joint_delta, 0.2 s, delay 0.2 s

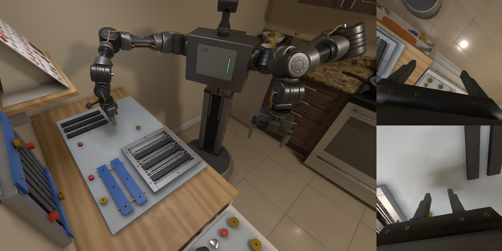R joints 103 47 -121 87 -69 11 -26, 549 -423 932, 0 1 -100, -42 -91 -1, 41. L joints 133 38 -131 102 -72 30 147, 517 345 1119, 0 0 -100, 0 100 0, 110. Torso joints 758. Base. Camera 1106 262 1621, -69 -28 -66, -41 91 4

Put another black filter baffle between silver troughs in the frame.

R494538464362506543333500 L500500500499500500499500 B500500500
